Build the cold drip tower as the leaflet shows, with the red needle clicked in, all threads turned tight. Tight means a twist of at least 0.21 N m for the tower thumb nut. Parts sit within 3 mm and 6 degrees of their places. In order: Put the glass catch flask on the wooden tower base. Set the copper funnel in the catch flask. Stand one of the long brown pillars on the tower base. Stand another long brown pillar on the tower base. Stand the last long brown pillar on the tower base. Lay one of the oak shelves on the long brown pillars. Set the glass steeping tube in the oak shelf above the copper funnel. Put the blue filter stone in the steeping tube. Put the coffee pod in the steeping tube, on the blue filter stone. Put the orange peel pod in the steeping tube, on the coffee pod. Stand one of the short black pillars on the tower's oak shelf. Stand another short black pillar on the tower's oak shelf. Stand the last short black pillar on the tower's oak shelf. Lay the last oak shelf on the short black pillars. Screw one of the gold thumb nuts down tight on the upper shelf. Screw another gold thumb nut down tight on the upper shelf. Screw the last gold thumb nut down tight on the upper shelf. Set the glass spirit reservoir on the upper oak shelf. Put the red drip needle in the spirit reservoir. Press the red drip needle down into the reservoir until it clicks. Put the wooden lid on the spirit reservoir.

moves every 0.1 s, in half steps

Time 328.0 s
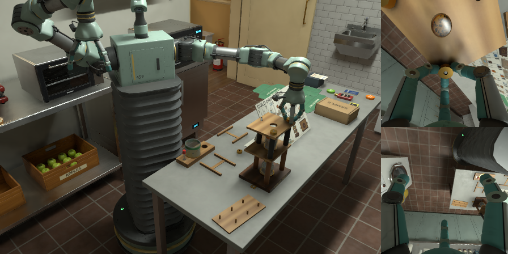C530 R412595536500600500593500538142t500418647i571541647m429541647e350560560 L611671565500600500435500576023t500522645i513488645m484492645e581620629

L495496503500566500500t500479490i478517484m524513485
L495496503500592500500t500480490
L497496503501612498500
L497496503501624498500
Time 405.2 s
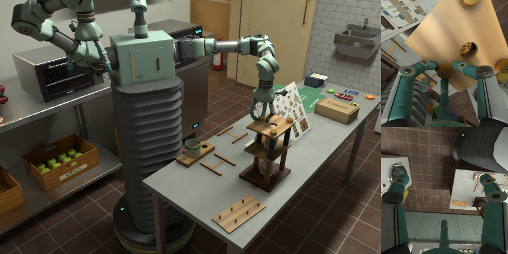C530 R412595536500600500593500538142t500418647i571541647m429541647e350560560 L580671570500600500568499426039t500528646i524487647m476486646e584610641

L496496502499360502500
L497498503500360500500
L497498503499358502500
L499498502500358500500
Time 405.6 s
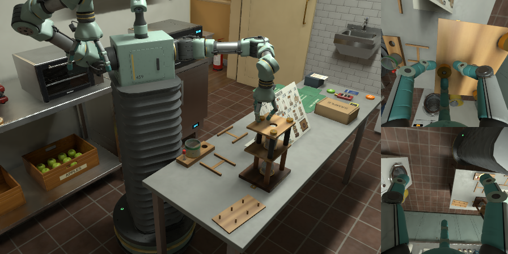C530 R412595536500600500593500538142t500418647i571541647m429541647e350560560 L580671570500600499600500498039t500528646i524487647m476486646e584613641

L499496502500358500500
L499496502500360500500
L496496502499360502500e500510494
L499496502499358502500
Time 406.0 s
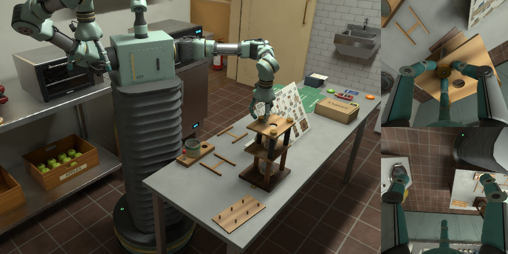C530 R412595536500600500593500538142t500418647i571541647m429541647e350560560 L580671570500600499570500572039t500528646i524487647m476486646e584615641

L497496503499358502500
L497498503500358500500
L499498502500366500500
L497498500500404500500
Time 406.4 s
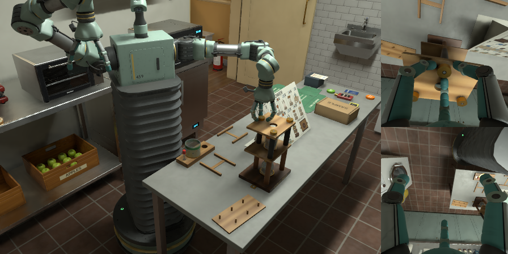C530 R412595536500600500593500538142t500418647i571541647m429541647e350560560 L580671570500600499496501600039t500528646i524487647m476486646e584618641

hold
hold
hold
hold
